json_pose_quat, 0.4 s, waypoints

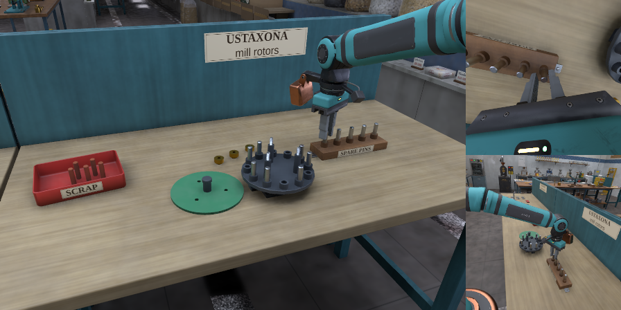R 574 -339 866, 0 0 -100, 11 99 0, 22. Base. Camera 225 545 1294, 53 -70 -48, -79 -61 0
{"arm": {"position": [0.574, -0.339, 0.866], "rotation": [0.001, 0.056, 0.998, 0.001], "gripper": 0.022}, "base": [0.000, 0.000, 0.000]}

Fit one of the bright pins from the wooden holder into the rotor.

{"arm": {"position": [0.574, -0.337, 0.866], "rotation": [-0.001, 0.053, 0.999, 0.001], "gripper": 0.000}}
